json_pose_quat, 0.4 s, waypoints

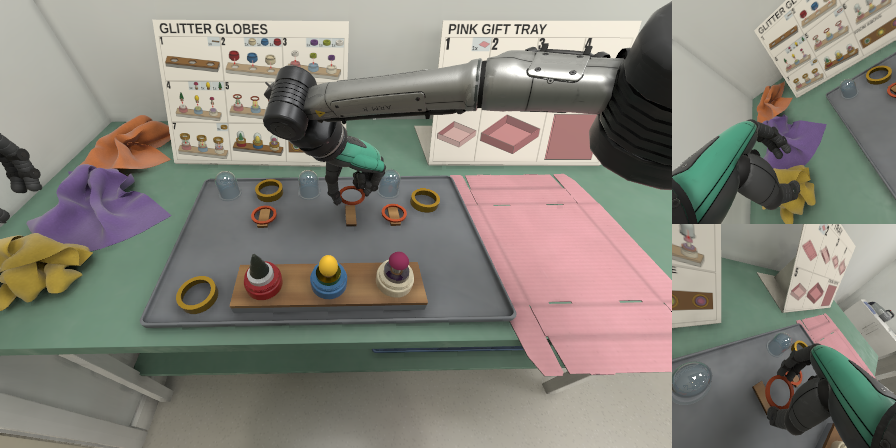R 573 -30 71, 0 0 -100, 51 -86 0, 42, tips 15 17 124, 24 74 125, 7 75 125, -9 40 60, -20 39 54. L 440 400 182, 0 0 -100, -99 -17 0, 39, tips 15 -19 124, 24 -74 125, 6 -74 126, -10 -41 65, -21 -39 59. Base. Head 0 35. Camera 181 0 414, 68 0 -74, 0 -100 0
{"right": {"position": [0.573, -0.030, 0.071], "rotation": [0.001, 0.964, 0.267, 0.001], "gripper": 0.042, "thumb": [0.015, 0.017, 0.124], "index": [0.024, 0.074, 0.125], "middle": [0.007, 0.075, 0.125], "ring": [-0.009, 0.040, 0.060], "little": [-0.020, 0.039, 0.054]}, "left": {"position": [0.440, 0.400, 0.182], "rotation": [0.002, -0.765, 0.643, 0.001], "gripper": 0.039, "thumb": [0.015, -0.019, 0.124], "index": [0.024, -0.074, 0.125], "middle": [0.006, -0.074, 0.126], "ring": [-0.010, -0.041, 0.065], "little": [-0.021, -0.039, 0.059]}, "base": [0.000, 0.000, 0.000], "head": [-0.002, 0.612]}

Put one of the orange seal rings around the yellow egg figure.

{"right": {"position": [0.573, -0.030, 0.081], "rotation": [0.001, 0.963, 0.269, 0.002], "gripper": 0.028, "thumb": [0.016, 0.027, 0.122], "index": [0.023, 0.070, 0.124], "middle": [0.006, 0.070, 0.124], "ring": [-0.010, 0.040, 0.058], "little": [-0.021, 0.040, 0.052]}, "left": {"position": [0.441, 0.400, 0.181], "rotation": [0.001, -0.766, 0.643, -0.001], "index": [0.024, -0.073, 0.125], "ring": [-0.010, -0.041, 0.066]}, "base": [0.000, 0.001, 0.001], "head": [-0.004, 0.614]}
